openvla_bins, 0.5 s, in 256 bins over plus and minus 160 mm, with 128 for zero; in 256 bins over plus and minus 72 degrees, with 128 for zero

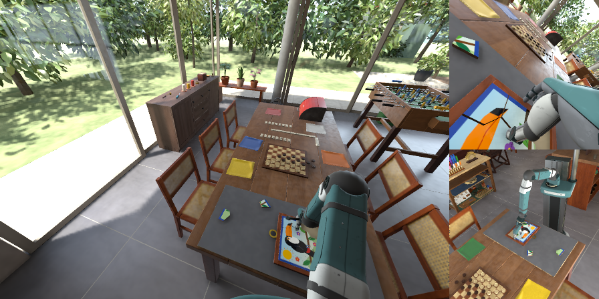R 421 422 947, -1 82 57, 44 -51 74, 44, tips 15 7 125, 15 86 126, 6 45 69. Base. Camera 1715, 0 -79 -61

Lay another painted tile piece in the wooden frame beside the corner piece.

135 143 104 118 128 135 113 128 128 128 128 127 128 128 127 131 128 128 128
